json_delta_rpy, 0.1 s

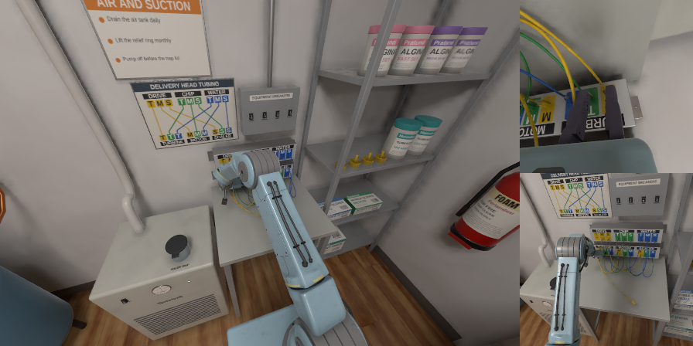R 745 134 101, 44 0 -90, 1 100 1, 22. Camera 24 160 735, 77 -23 -59, -29 -96 0

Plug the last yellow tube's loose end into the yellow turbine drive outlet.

{"arm": {"position": {"x": -27.4, "y": -4.8, "z": -0.6}, "rotation": {"roll": 0.1, "pitch": 2.3, "yaw": -2.1}}}
